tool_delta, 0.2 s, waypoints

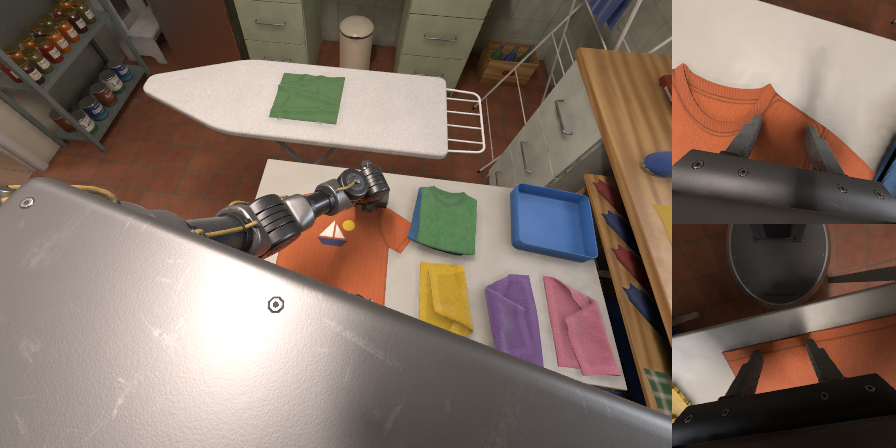R 45 825 97, 0 100 5, -99 0 15, 60. L 101 823 471, 4 97 26, 99 0 -15, 60. Base. Camera 1620, 0 90 44, 100 0 0

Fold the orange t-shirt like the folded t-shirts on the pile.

R500500502500500500494 L499500502500500500494 B500500500
